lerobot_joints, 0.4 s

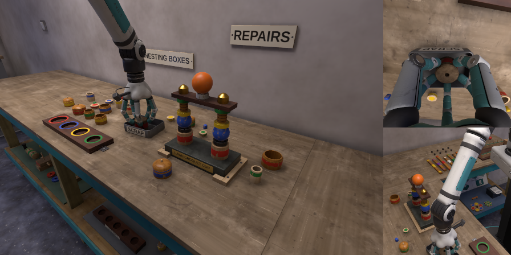R joints -31 52 91 0 37 -25, 555 302 47, 0 0 -100, 55 84 -1, 48, tips 0 -34 147, 31 -10 147, 18 26 147, -18 25 147, -31 -9 146. Torso joints 786. Base. Camera 232 -396 387, 57 69 -45, 77 -64 -1
{"j1.pos": -31.3, "j2.pos": 52.3, "j3.pos": 90.5, "j4.pos": -0.1, "j5.pos": 37.4, "j6.pos": -25.3, "grip.pos": 30, "thumb_x.pos": 0.0, "thumb_y.pos": -33.9, "thumb_z.pos": 146.5, "index_x.pos": 31.5, "index_y.pos": -10.5, "index_z.pos": 146.7, "middle_x.pos": 18.3, "middle_y.pos": 25.9, "middle_z.pos": 146.7, "ring_x.pos": -17.6, "ring_y.pos": 24.9, "ring_z.pos": 146.8, "little_x.pos": -30.5, "little_y.pos": -9.3, "little_z.pos": 146.4, "t1.pos": 786.2, "forward.pos": 0.0, "left.pos": 0.0, "turn_left.pos": 0.0}

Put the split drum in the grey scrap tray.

{"j1.pos": -31.4, "j2.pos": 48.5, "j3.pos": 93.0, "j4.pos": -0.1, "j5.pos": 38.7, "j6.pos": -25.3, "grip.pos": 38, "thumb_x.pos": 0.0, "thumb_y.pos": -38.5, "thumb_z.pos": 146.5, "index_x.pos": 36.1, "index_y.pos": -12.3, "index_z.pos": 146.7, "middle_x.pos": 21.5, "middle_y.pos": 30.2, "middle_z.pos": 146.7, "ring_x.pos": -22.4, "ring_y.pos": 30.7, "ring_z.pos": 146.8, "little_x.pos": -35.2, "little_y.pos": -11.2, "little_z.pos": 146.3, "t1.pos": 786.3, "forward.pos": 0.0, "left.pos": 0.0, "turn_left.pos": 0.0}
